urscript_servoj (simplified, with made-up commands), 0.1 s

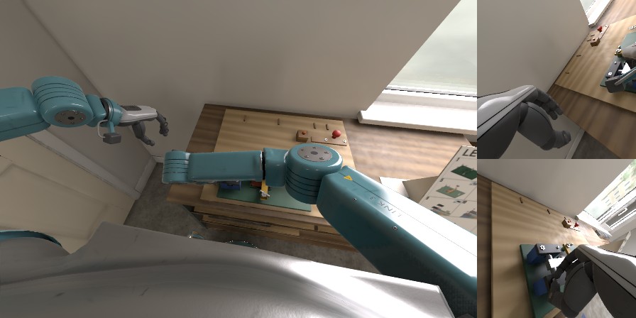R joints 68 -22 -100 73 45 -116 147, 356 101 76, 0 0 -100, 61 -79 0, 0, tips 15 36 107, 19 56 109, 7 45 63. L joints 100 88 -105 131 63 -48 33, 411 320 200, 0 0 -100, -94 34 0, 33, tips 15 -23 124, 23 -70 126, 7 -71 126. Torso joints 326. Base. Camera 130 11 587, 53 9 -84, 17 -99 0
right: servoj([1.1836, -0.3784, -1.7377, 1.2766, 0.7832, -2.0247, 2.5673])
right: rq_move(255)
right: set_thumb([0.015, 0.036, 0.107])
right: set_index([0.019, 0.056, 0.109])
right: set_middle([0.007, 0.045, 0.063])
left: servoj([1.7467, 1.5305, -1.8346, 2.2907, 1.1007, -0.8442, 0.5742])
left: rq_move(167)
left: set_thumb([0.015, -0.023, 0.124])
left: set_index([0.023, -0.070, 0.126])
left: set_middle([0.007, -0.071, 0.126])
set_torso([0.326])
set_base([0.000, 0.000, 0.0000])

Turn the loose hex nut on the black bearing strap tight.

right: servoj([1.1810, -0.3825, -1.7404, 1.2653, 0.7829, -2.0186, 2.5665])
right: set_thumb([0.022, 0.063, 0.087])
right: set_index([0.025, 0.030, 0.087])
left: servoj([1.7469, 1.5305, -1.8346, 2.2891, 1.1025, -0.8433, 0.5723])
left: set_thumb([0.015, -0.022, 0.124])
set_base([0.000, 0.000, 0.0005])
